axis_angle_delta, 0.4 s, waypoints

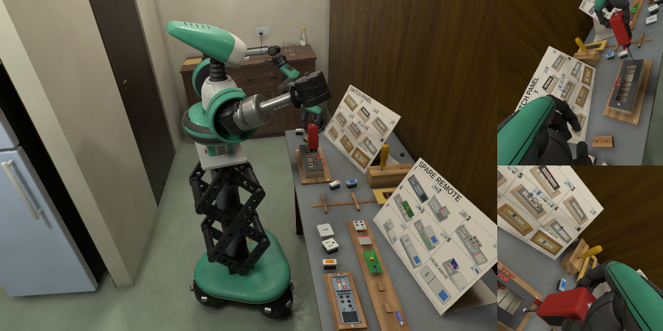R 376 -106 257, -6 -24 -97, 97 -26 0, 36, tips 19 18 124, 22 69 125, 6 68 125, -10 43 55, -22 42 51. L 410 254 288, -1 0 -100, -58 82 1, 7, tips 17 -31 106, 18 -63 108, 7 -43 74, -10 -40 66, -21 -39 60. Base. Camera -162 -1321 993, 16 81 -56, 96 -26 -10

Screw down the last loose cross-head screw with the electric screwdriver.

right position: 0.0 0.0 0.3; rotation: 0.68 0.23 -0.70 0.7; gripper: 2.0; thumb: 0.2 3.6 -1.2; index: -0.1 -1.9 -0.6; middle: -0.1 -1.5 -0.6; ring: 0.0 -0.1 0.0; little: 0.0 0.0 0.0
left position: 0.0 0.0 0.0; gripper: 0.7; thumb: 0.0 0.0 0.0; index: 0.0 0.0 0.0; middle: 0.0 0.0 0.0; ring: 0.0 0.0 -0.1; little: 0.0 0.0 0.0
base: 0.0 0.0 0.0
